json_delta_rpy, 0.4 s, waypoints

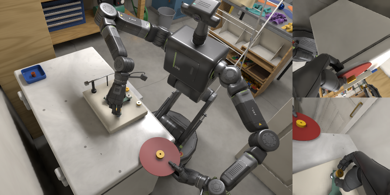R 489 -89 946, -1 -1 -100, 89 45 -1, 26, tips 15 26 124, 23 67 125, 6 68 125, -10 40 66, -21 39 60. L 491 253 856, 4 -97 24, -1 24 97, 10, tips 15 -35 124, 23 -60 125, 6 -60 125, -10 -43 56, -22 -41 51. Base. Camera 914 362 1756, -54 -38 -75, -67 74 10

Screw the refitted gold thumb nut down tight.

{"right": {"position": {"x": 1.5, "y": -0.2, "z": 0.8}, "rotation": {"roll": 0.3, "pitch": -0.3, "yaw": 14.4}, "grip": 0.27, "thumb": {"thumb_x": 0.3, "thumb_y": 0.7, "thumb_z": 0.1}, "index": {"index_x": 0.0, "index_y": 0.1, "index_z": 0.0}, "middle": {"middle_x": 0.0, "middle_y": 0.1, "middle_z": 0.0}, "ring": {"ring_x": -0.1, "ring_y": 0.0, "ring_z": -0.8}, "little": {"little_x": 0.3, "little_y": -0.1, "little_z": 0.0}}, "left": {"position": {"x": 0.0, "y": -0.1, "z": 1.5}, "rotation": {"roll": -1.1, "pitch": 0.2, "yaw": 0.0}, "grip": 0.00, "thumb": {"thumb_x": 6.6, "thumb_y": -45.5, "thumb_z": -28.0}, "index": {"index_x": -5.1, "index_y": 31.1, "index_z": -17.0}, "middle": {"middle_x": -1.6, "middle_y": 25.0, "middle_z": -15.0}, "ring": {"ring_x": -0.1, "ring_y": -0.3, "ring_z": -0.3}, "little": {"little_x": 0.7, "little_y": 0.8, "little_z": 0.6}}, "base": {"forward": 0.1, "left": 0.0, "turn_left": 0.0}}
